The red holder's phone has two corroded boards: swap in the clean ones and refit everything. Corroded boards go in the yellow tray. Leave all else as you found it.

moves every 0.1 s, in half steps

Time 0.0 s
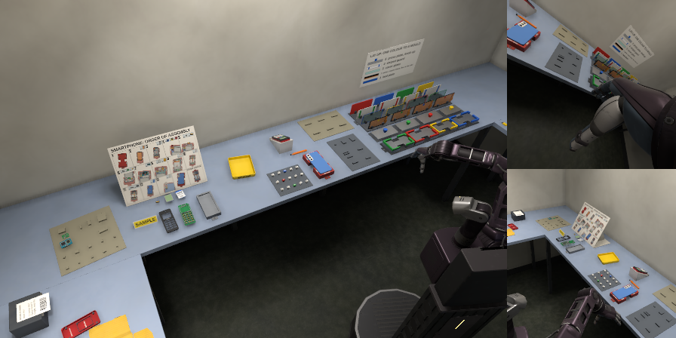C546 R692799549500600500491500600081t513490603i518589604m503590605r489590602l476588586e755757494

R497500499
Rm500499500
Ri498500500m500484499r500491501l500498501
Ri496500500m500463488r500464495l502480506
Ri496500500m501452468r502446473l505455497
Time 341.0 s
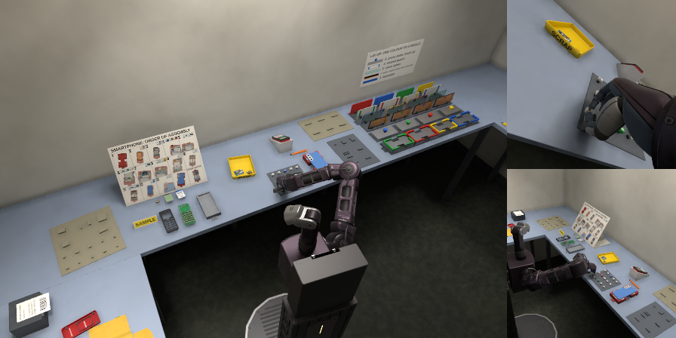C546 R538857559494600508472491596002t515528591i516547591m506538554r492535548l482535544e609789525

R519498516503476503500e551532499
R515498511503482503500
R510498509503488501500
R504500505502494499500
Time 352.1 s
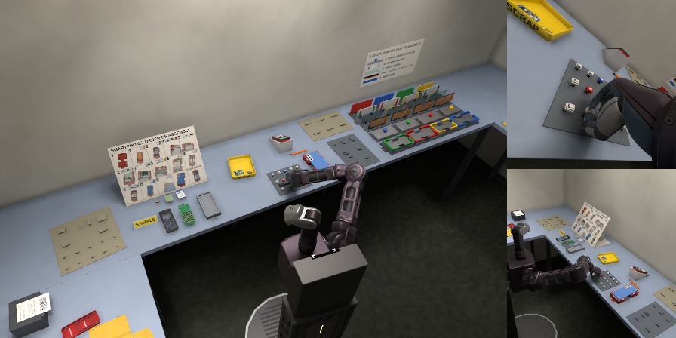C546 R549857565497600508490492599002t515528590i516547591m506538554r492536548l482534544e616792524

R503506497505502507500
R501506497502502506500
R501506497
R499504498
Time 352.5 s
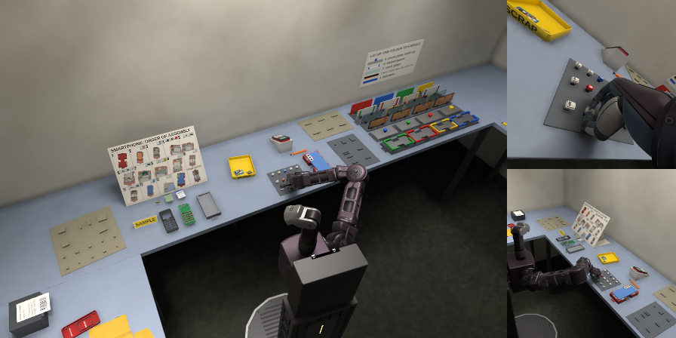C546 R550859565494599509491490599002t515528590i516547591m506538554r492536548l482534544e618794524

R499504498
R499504498
hold
hold
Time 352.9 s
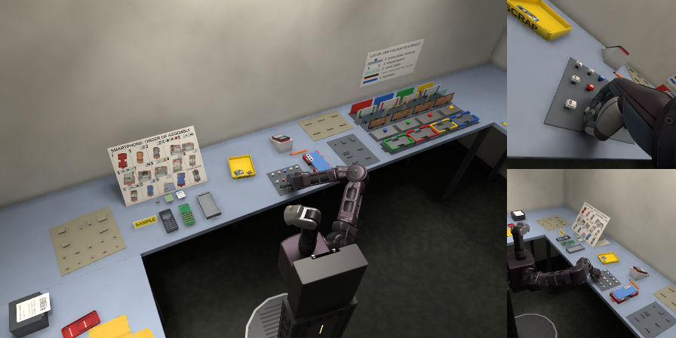C546 R550859565494599509491490599002t515528590i516546591m506538554r492536548l482534544e618794524

hold
Rt500503500i501497499
R497500499t500501500i500499500
Rt500499500i500501500
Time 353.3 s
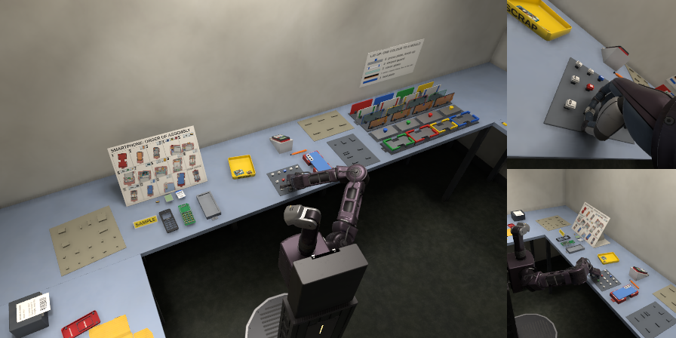C546 R550859565494599509491490599002t515528590i516547591m506538554r492536548l482534544e618794524

Rt500497500i499503500
Rt500494501i499505500
Rt500492500i499510500m500499504r500500502l500500502
Rt500496500i499508500m500500505r500500503l500499503
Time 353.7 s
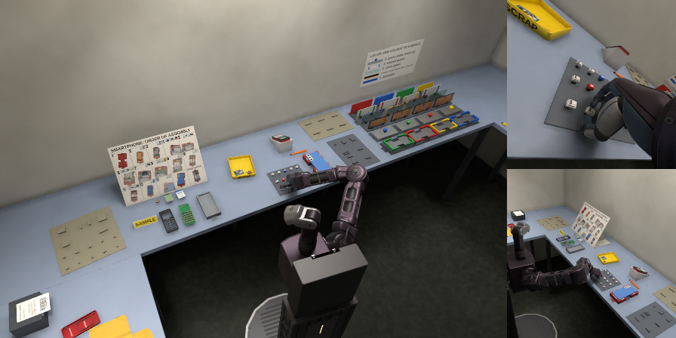C546 R550860565494599509491490599012t515521591i515554591m506537556r492536549l482534545e618795524

Rt500500499m500500505r500499503
Rt500502500i500501500m500500505r500497504
R499498498r500498503l500500501
Rr500499503l500500501
Rl500500501
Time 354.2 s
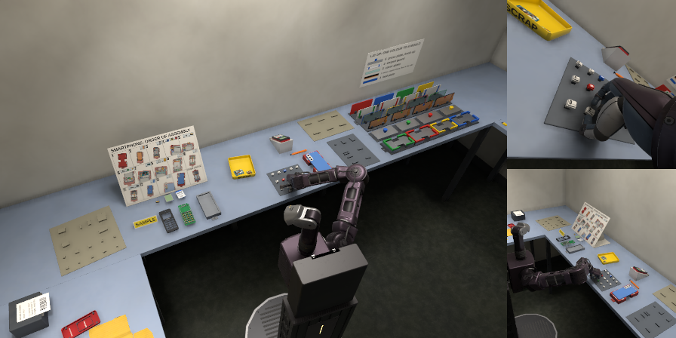C546 R550859565494599509491490599012t515522591i515557591m506537562r492533554l482533548e618794524

Rl500500501
R499496498r500500501l501500502
R499494498
R499492498
R497492499
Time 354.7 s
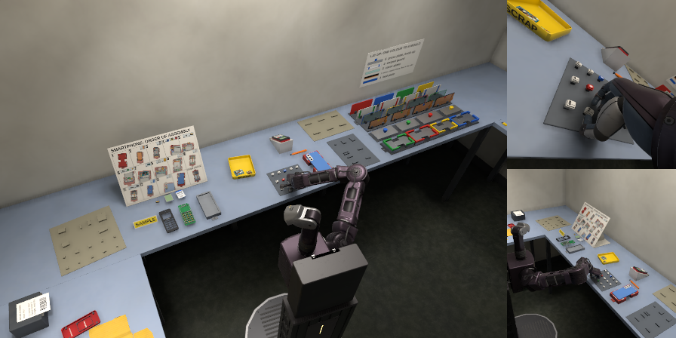C546 R550859565494599509491490599012t515522591i515557591m506537562r492533555l482533549e618794524

R497490499
R499488498
R499484498
R499480498
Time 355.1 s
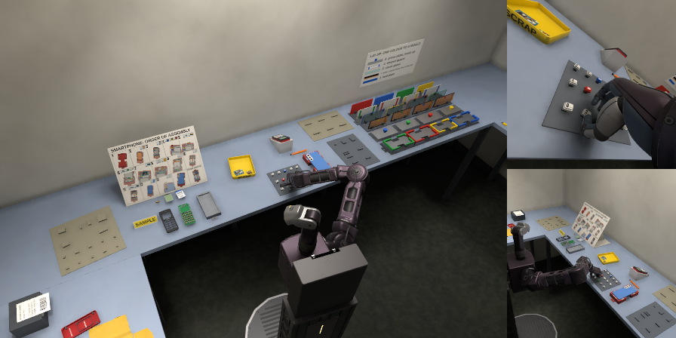C546 R550857565494599509491490599012t515522591i515557591m506537562r492533555l482533549e618793524

R499472498
R499464498t499494500i499506500
R500454496t498484503i498517505
R505448490t499481510i498523513e510472481
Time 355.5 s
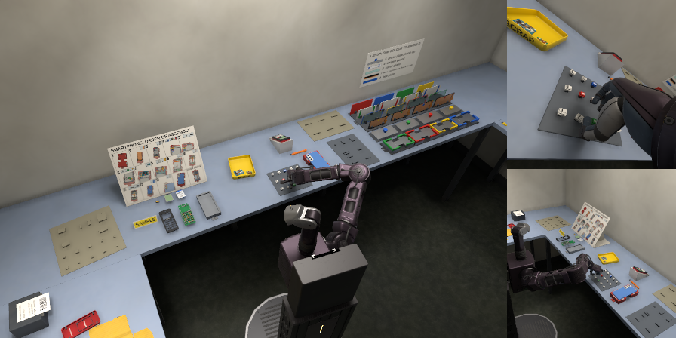C546 R550850565494599509491490599020t514517591i514563593m506537562r492533555l482533549e619791522

R512446482497498497500t499478513i499524512
R519448473493496494500t500480509
R524452467491496493500t500487503i501508500
R525456466491496493500t500493499
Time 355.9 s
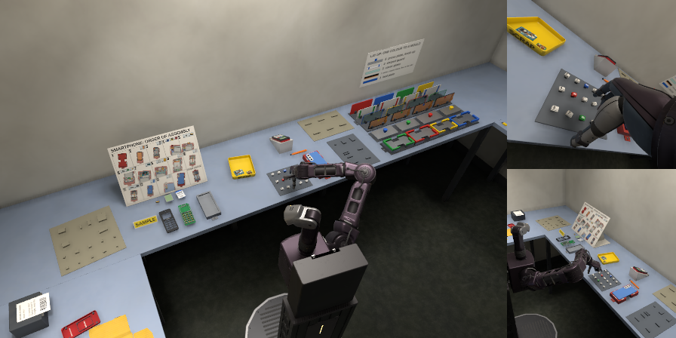C546 R554840561496600506489494599058t513492604i513587604m506537562r492533555l482533549e623785517

R522462470491496495500
R516470476491496495500
R511478485
R506486489
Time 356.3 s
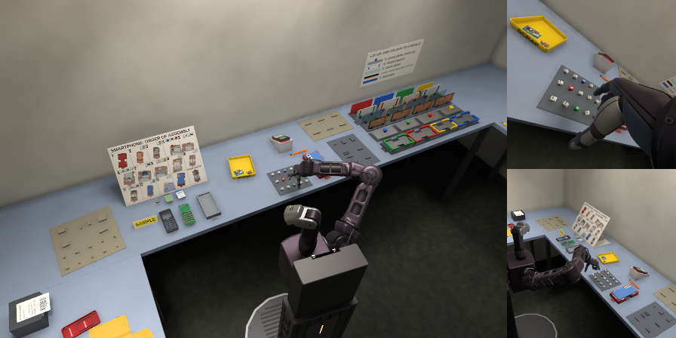C546 R558834556499600500487499599061t513489603i513589604m506537562r492533555l482533549e627783513

hold
hold
hold
hold
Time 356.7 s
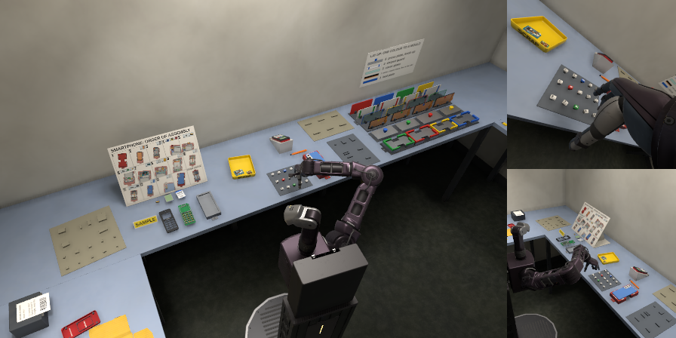C546 R558833555500600500487500599061t513489603i513589604m506537562r492533555l482533549e627783513

hold
hold
hold
hold
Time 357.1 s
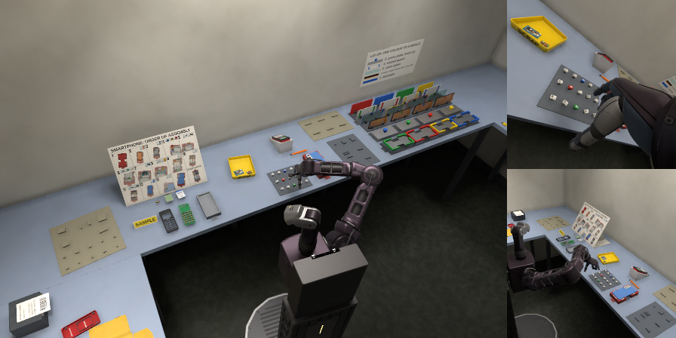C546 R558833555500600500487500599061t513489603i513589604m506537562r492533555l482533549e627783513

hold
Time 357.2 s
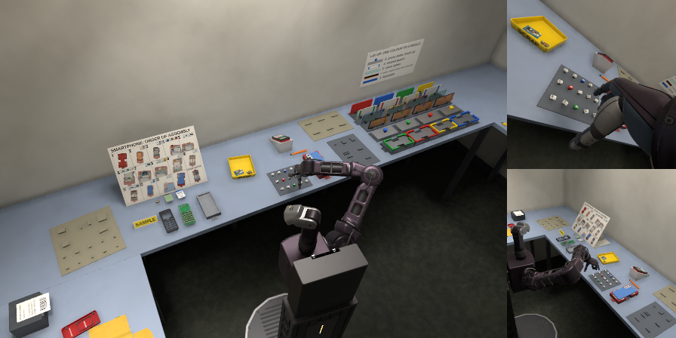C546 R558833555500600500487500599061t513489603i513589604m506537562r492533555l482533549e627783513

hold
hold
hold
hold
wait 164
done
